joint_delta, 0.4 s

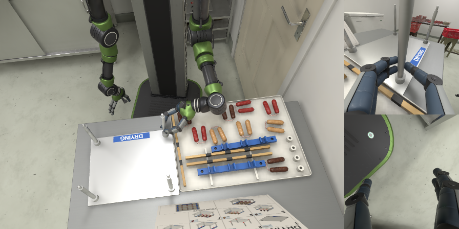R joints 38 -4 28 -1 -54 -1, 146 -272 412, 14 -10 -99, 81 -57 17, 126, tips 0 -75 146, 12 74 147, -12 74 147. L joints 18 -10 95 76 -103 2, 480 116 848, 68 -68 -27, -71 -70 -2, 10, tips 0 13 145, 12 -14 146, -12 -14 146. Torso joints 607. Base. Camera 959 277 1820, -49 -13 -87, -15 99 -6

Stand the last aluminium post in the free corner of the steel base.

Rt500500500i500500500m500500500 L500500500500500500506t500503500i500496500m500496500 B500500500
